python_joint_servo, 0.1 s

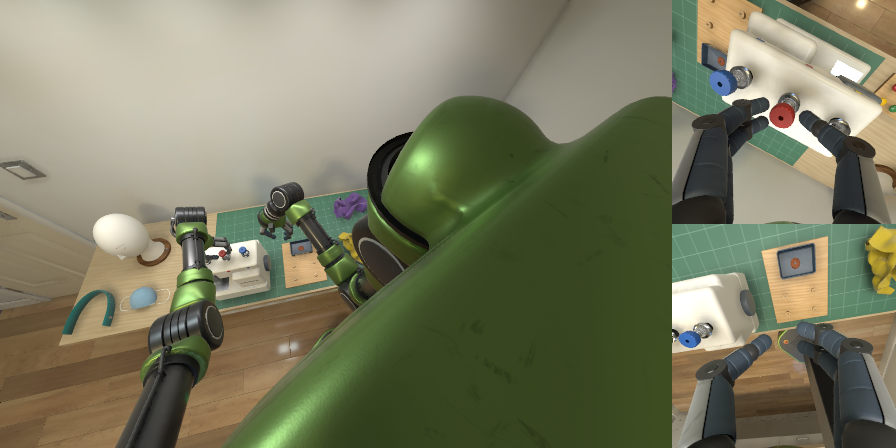R joints 11 1 114 32 -90 130, 496 -241 1092, 0 0 -100, -70 -72 0, 27, tips 0 -22 145, 12 22 147, -12 22 146. L joints -28 44 42 -25 -89 -81, 643 -60 1043, -8 -24 -97, 34 91 -25, 33, tips 0 25 145, 12 -24 146, -12 -24 147. Torso joints 841. Base. Camera 78 -56 1832, 33 -41 -85, -78 -62 0
right.servo_j([0.191, 0.013, 1.987, 0.567, -1.566, 2.277])
right.gripper.move(0.027)
right.move_thumb(0.000, -0.022, 0.145)
right.move_index(0.012, 0.022, 0.147)
right.move_middle(-0.012, 0.022, 0.146)
left.servo_j([-0.485, 0.763, 0.742, -0.445, -1.558, -1.418])
left.gripper.move(0.033)
left.move_thumb(0.000, 0.025, 0.145)
left.move_index(0.012, -0.024, 0.146)
left.move_middle(-0.012, -0.024, 0.147)
torso.move(0.841)
base.move(0.000, 0.000, 0.000)

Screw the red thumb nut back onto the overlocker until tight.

left.servo_j([-0.481, 0.811, 0.651, -0.346, -1.756, -0.870])
left.move_thumb(0.000, 0.025, 0.146)
left.move_middle(-0.012, -0.025, 0.147)
